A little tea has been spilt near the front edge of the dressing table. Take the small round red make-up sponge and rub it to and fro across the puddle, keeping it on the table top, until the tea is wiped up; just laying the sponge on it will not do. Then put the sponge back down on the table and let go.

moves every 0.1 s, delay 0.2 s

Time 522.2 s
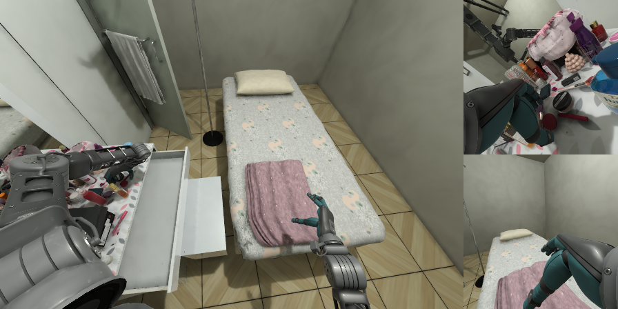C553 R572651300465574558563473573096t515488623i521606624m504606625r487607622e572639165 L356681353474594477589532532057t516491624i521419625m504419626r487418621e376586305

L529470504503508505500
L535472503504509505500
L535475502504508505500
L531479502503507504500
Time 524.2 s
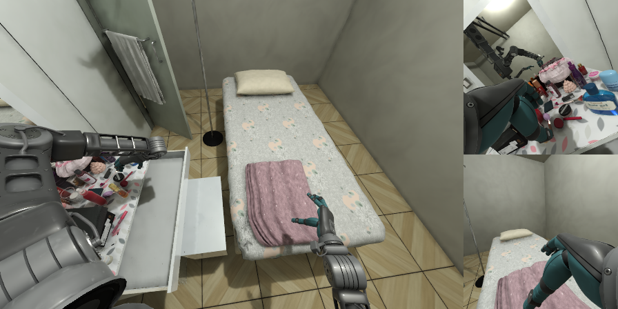C553 R572651300465574558563473573096t515488623i521606624m504606625r487607622e572639165 L378660357459591493590542515054t515488625i521419625m504419626r487418621e379570310

hold
hold
hold
hold
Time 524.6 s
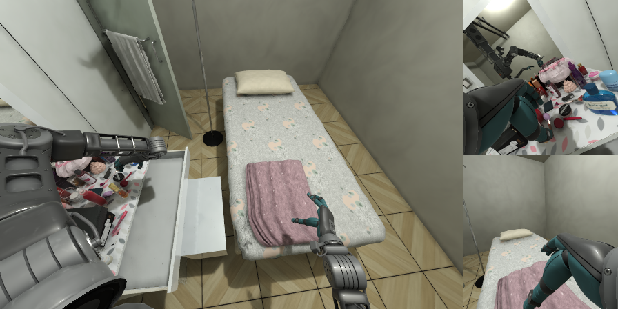C553 R572651300465574558563473573096t515488623i521606624m504606625r487607622e572639165 L378660357459591493590542515054t515488625i521419625m504419626r487418621e379570310

done
